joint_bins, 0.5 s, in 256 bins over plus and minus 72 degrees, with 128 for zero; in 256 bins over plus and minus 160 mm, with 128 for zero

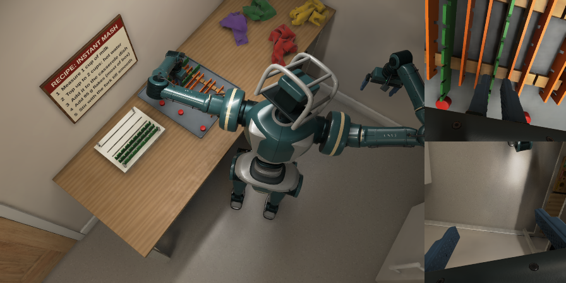R joints 7 115 17 117 124 -98 32, 313 -364 1161, 0 0 -100, 0 100 0, 110. L joints 20 103 -48 96 -80 62 -25, 306 574 884, -1 0 -100, -35 -94 0, 17. Torso joints 402. Base. Camera -610 72 2379, 38 14 -91, 27 -96 -3

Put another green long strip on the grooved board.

128 128 128 128 128 128 128 255 127 124 129 126 125 129 129 40 128 128 128 128
